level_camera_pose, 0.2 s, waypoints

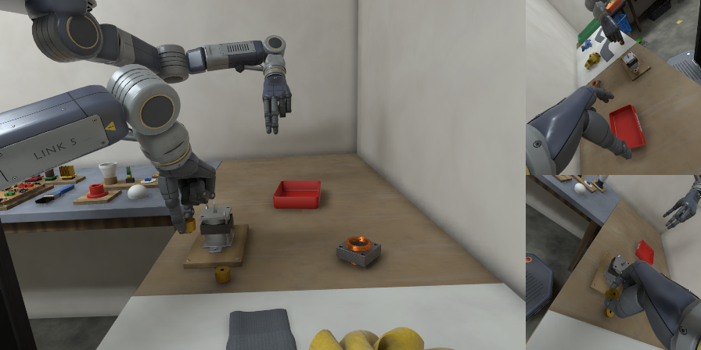R -145 217 532, 0 100 0, 13 0 99, 8, tips 16 32 124, 16 64 125, 7 45 63, -10 43 56, -22 42 51. L 19 119 954, 0 100 0, 3 0 100, 96, tips 15 12 123, 24 -105 124, 6 -106 125, -10 -40 66, -21 -39 60. Base. Camera 326, -2 26 97, 100 6 0
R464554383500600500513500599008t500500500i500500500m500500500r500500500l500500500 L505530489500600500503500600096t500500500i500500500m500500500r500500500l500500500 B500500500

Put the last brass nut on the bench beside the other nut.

R464565381500600500512501599000t502520493i503481493l501499501 Li499500500l500500501
